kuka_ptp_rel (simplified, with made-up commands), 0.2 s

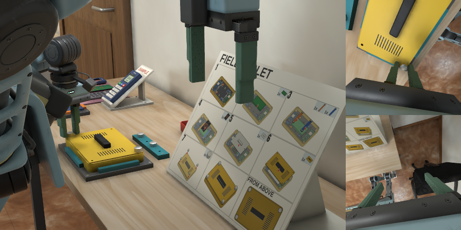R joints 45 132 18 103 138 -103 22, 364 -404 1102, -1 -1 -100, 0 -100 1, 110. L joints 117 83 -74 140 94 -96 -18, 351 343 812, 0 1 -100, -96 -28 0, 25. Torso joints 256. Base. Camera 21 -1011 1283, 40 87 -31, 90 -43 -3

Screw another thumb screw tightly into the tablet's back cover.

L: PTP_REL {A1 -1.11, A2 -0.11, A3 1.18, A4 -0.14, A5 0.10, A6 -0.24, A7 23.39}
